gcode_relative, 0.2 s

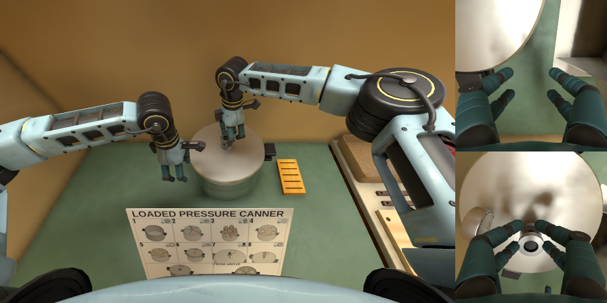R 523 -12 249, 0 0 -100, -94 -35 0, 14, tips 19 -18 129, 19 13 128, -19 25 131, -19 -25 131. L 394 149 238, 0 0 -100, -100 0 0, 48, tips 19 32 131, 19 -32 131, -19 -33 131, -19 33 131. Base. Head 0 53. Camera 129 1 683, 60 0 -80, 0 -100 0

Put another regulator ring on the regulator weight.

T1 G91 G1 X0.3 Y0.7 Z-3.1 A0.0 B0.0 C0.0 S13.8
T2 G91 G1 X0.0 Y0.0 Z0.0 A0.0 B0.0 C0.0 S48.2
